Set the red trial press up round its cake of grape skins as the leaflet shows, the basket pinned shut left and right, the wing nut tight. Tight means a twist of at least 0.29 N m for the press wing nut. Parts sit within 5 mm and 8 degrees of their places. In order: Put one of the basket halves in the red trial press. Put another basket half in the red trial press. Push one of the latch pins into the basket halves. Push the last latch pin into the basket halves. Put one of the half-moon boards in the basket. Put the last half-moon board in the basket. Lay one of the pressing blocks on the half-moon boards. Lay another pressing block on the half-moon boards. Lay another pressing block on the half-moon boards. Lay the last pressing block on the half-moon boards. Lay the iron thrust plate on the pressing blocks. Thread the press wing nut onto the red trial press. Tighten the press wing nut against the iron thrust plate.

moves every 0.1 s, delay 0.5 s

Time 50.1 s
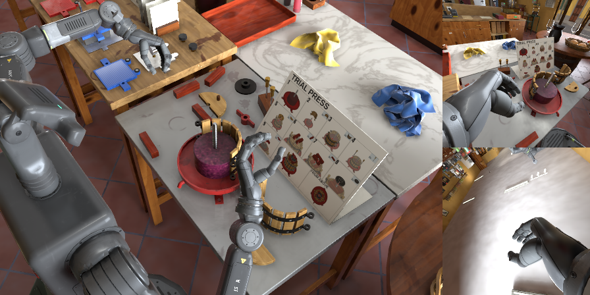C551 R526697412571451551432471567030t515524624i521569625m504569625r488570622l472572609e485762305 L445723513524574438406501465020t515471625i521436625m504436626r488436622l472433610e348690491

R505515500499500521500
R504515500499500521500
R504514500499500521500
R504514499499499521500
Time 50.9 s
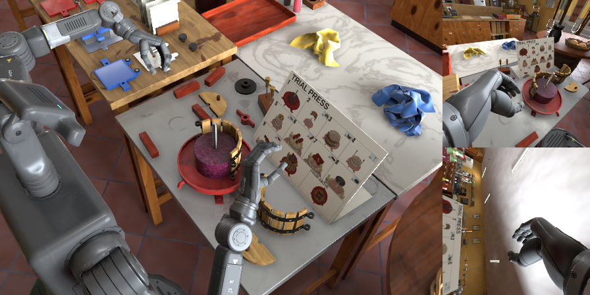C551 R530710412585498553457440567030t515524624i521569625m504569625r488570622l472572609e484762304 L445723513524575438406501465020t515471625i521436625m504436626r488436622l472433610e348690491

R503515500498499521500
R503515499498499521500
R503514499499500521500
R502514499498500521500
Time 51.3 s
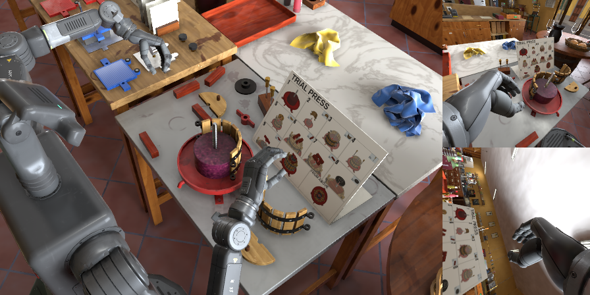C551 R532717413582522553475431567030t515524624i521569625m504569625r488570622l472572609e485761304 L445723513524575438406501465020t515471625i521436625m504436626r488436622l472433610e348690491

R502514499498500521500
R501513499498499520500
R501514499498499521500
R501515499498499521500
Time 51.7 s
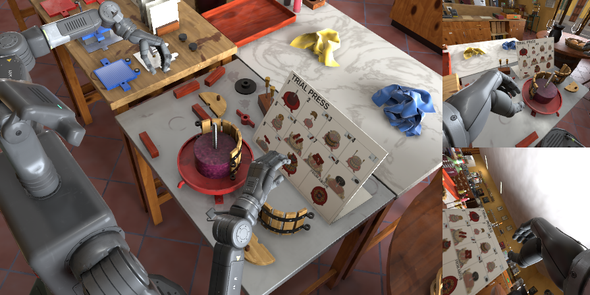C551 R532724413572545553494428569030t515524624i521569625m504569625r488570622l472572609e488760305 L445723513524574438406501465020t515471625i521436625m504436626r488436622l472433610e348690491

R501515499497499521500
R500516499497499520500
R500517499497499520500
R500517498498498521500
